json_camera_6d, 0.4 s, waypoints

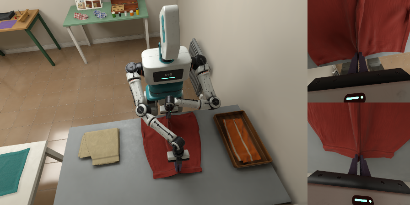R 161 443 995, 8 82 57, 99 -11 1, 9. L 115 118 1224, 3 49 87, -99 10 -2, 5. Base. Camera 1143, -4 -57 -82
{"right": {"position": [0.161, 0.443, 0.995], "rotation": [-0.070, -0.565, 0.822, 0.994, -0.109, 0.010], "gripper": 0.009}, "left": {"position": [0.115, 0.118, 1.224], "rotation": [0.098, 0.867, -0.489, -0.995, 0.099, -0.024], "gripper": 0.005}, "base": [0.000, 0.000, 0.000]}

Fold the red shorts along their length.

{"right": {"position": [0.148, 0.409, 0.946], "rotation": [-0.078, -0.565, 0.821, 0.994, -0.112, 0.018], "gripper": 0.005}, "left": {"position": [0.122, 0.083, 1.175], "rotation": [0.107, 0.866, -0.489, -0.994, 0.108, -0.026], "gripper": 0.007}, "base": [0.000, 0.000, 0.000]}
